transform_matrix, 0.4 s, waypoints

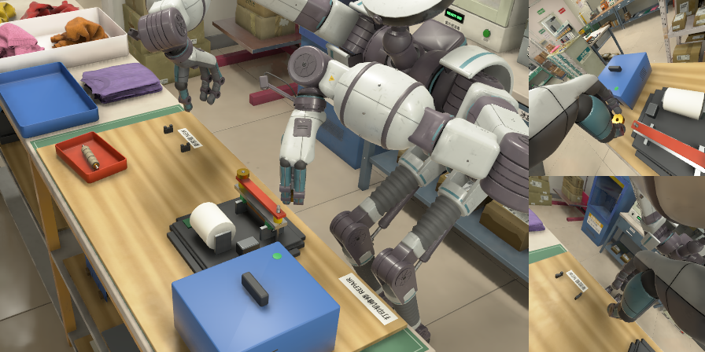R 664 -162 1055, -1 0 -100, -95 -31 1, 41, tips 22 27 153, 30 88 155, 6 89 154. L 659 242 1031, 1 0 -100, -62 -78 0, 19, tips 22 -36 153, 29 -78 154, 6 -73 154. Base. Camera 1303 1101 1815, -46 -68 -57, -84 54 3
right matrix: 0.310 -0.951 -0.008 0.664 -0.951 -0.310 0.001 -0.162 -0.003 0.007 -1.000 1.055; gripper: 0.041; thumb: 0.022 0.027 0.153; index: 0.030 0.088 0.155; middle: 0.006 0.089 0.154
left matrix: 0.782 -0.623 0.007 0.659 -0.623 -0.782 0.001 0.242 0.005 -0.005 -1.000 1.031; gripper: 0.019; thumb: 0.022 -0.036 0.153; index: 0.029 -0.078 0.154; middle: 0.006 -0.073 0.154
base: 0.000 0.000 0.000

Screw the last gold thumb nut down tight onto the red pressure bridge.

right matrix: 0.309 -0.951 -0.005 0.664 -0.951 -0.309 0.000 -0.162 -0.002 0.005 -1.000 1.056; gripper: 0.040; index: 0.030 0.089 0.155
left matrix: 0.853 -0.522 0.008 0.663 -0.522 -0.853 0.001 0.226 0.006 -0.005 -1.000 1.032; gripper: 0.005; thumb: 0.023 -0.051 0.149; index: 0.029 -0.069 0.152; middle: 0.006 -0.068 0.152
